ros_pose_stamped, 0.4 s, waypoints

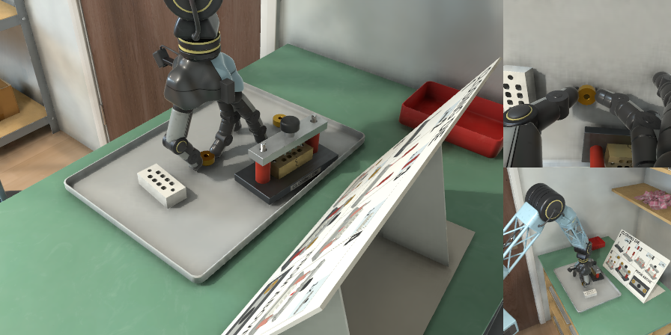R 688 -46 28, 0 -1 -100, 46 89 -1, 21, tips 0 -24 175, 30 94 176, 0 20 177, -30 98 175. Camera 968 -665 538, -24 74 -63, 95 31 0
pose: {position: {x: 0.6884, y: -0.0460, z: 0.0278}, orientation: {x: -0.234, y: -0.972, z: 0.005, w: 0.000}}
gripper: {position: 0.0208}
thumb: {thumb_x: 0.0000, thumb_y: -0.0237, thumb_z: 0.1753}
index: {index_x: 0.0303, index_y: 0.0941, index_z: 0.1762}
middle: {middle_x: 0.0000, middle_y: 0.0204, middle_z: 0.1773}
ring: {ring_x: -0.0303, ring_y: 0.0983, ring_z: 0.1754}

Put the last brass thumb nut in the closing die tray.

pose: {position: {x: 0.6883, y: -0.0459, z: 0.0289}, orientation: {x: -0.230, y: -0.973, z: 0.005, w: 0.000}}
gripper: {position: 0.0225}
thumb: {thumb_x: 0.0000, thumb_y: -0.0248, thumb_z: 0.1754}
middle: {middle_x: 0.0000, middle_y: 0.0214, middle_z: 0.1774}
ring: {ring_x: -0.0303, ring_y: 0.0982, ring_z: 0.1754}
